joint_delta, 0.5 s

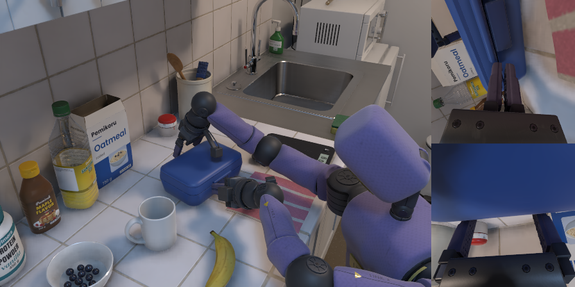R joints 90 67 -33 72 45 -116 39, 380 -482 68, 21 -35 -91, 85 53 -1, 68. L joints 108 -18 -89 83 42 -43 138, 340 -307 48, 42 -82 -40, 8 47 -88, 3. Torso joints 224. Camera 549 426 647, -23 -82 -52, -96 27 0

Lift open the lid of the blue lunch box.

R495503504495508511491501 L496496525453553579445539
